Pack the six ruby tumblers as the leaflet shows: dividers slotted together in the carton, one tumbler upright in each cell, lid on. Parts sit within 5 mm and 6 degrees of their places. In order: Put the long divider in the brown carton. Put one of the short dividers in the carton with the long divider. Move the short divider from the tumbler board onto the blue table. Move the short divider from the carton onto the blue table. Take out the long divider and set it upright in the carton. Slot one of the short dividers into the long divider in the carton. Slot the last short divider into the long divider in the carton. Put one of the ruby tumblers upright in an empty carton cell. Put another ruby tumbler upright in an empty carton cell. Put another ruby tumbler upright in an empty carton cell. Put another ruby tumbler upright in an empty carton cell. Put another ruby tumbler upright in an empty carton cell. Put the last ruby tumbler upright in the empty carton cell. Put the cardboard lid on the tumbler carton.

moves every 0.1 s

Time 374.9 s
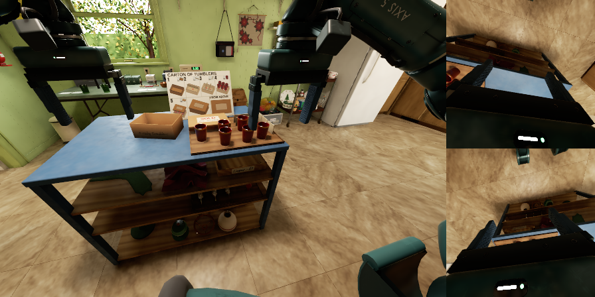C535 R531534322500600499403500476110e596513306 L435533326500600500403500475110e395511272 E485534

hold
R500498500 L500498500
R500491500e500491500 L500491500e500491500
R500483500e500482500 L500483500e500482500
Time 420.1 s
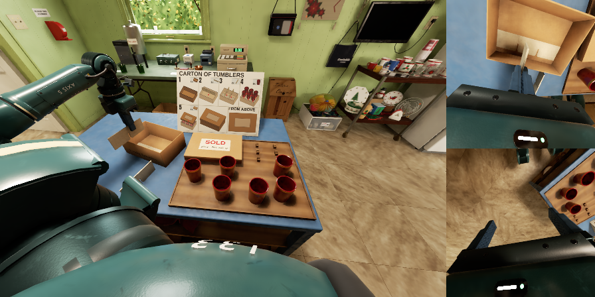C543 R592531266499600500419500558110e622510207 L415582366500600501592501461002e387542301 E535542

L490502445e482506449
L491508449e485495448
L492517456
L495530474
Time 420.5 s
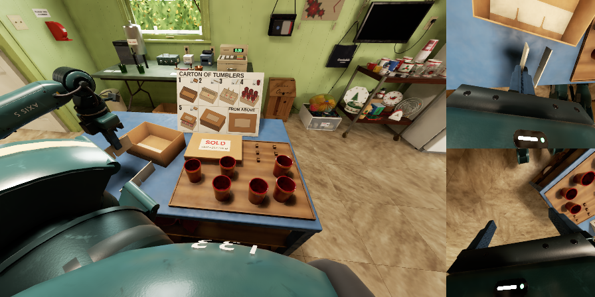C543 R591531266499600500419500558110e622510207 L411588346500600500592500461002e380543280 E535542

L499541491
L500543499e500501498
L501539500e500503500
L500529500e500503500
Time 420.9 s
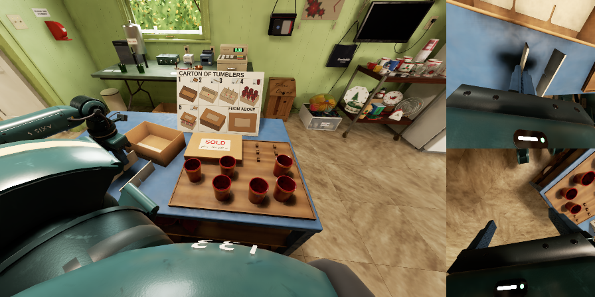C543 R592531266499600500419500559110e622510207 L411603345500600499592500461002e380543277 E535542

L500520501
L500510501
L500503500
hold
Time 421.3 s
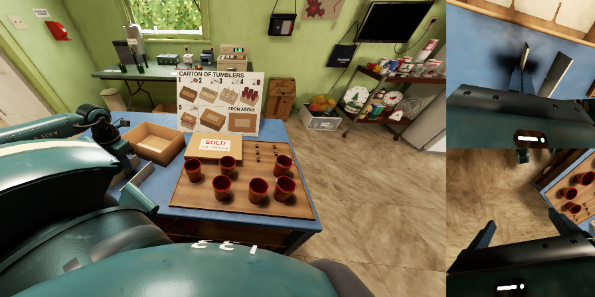C543 R591531266499600500419500558110e622510207 L411609345500600500592500461002e380543277 E535542

hold
L500500500
L500501500
L500502500
L500503500
L500503500
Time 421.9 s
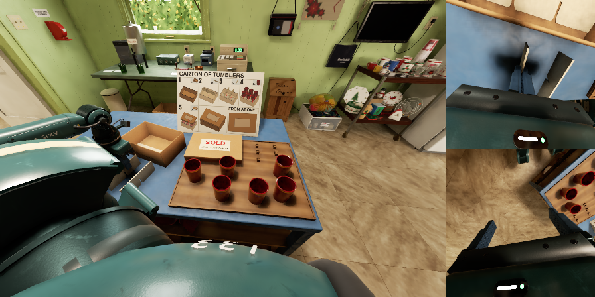C543 R592531266499600500419500558110e622510207 L411610345500600500592500461002e380543278 E535542

L500503500
L500500500
hold
hold
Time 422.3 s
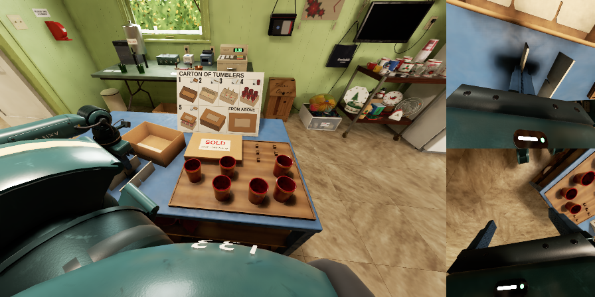C543 R591531266499600500419500558110e622510207 L411610345500600500592500461002e380543278 E535542

hold
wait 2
L500500500500500500518
hold
hold
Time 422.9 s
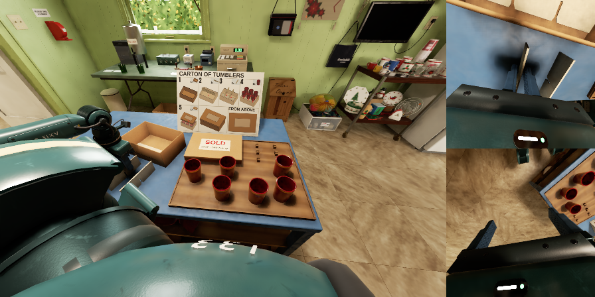C543 R591531266499600500419500558110e622510207 L411610345500600500592500461019e380543278 E535542

hold
hold
L500492500
L500479500
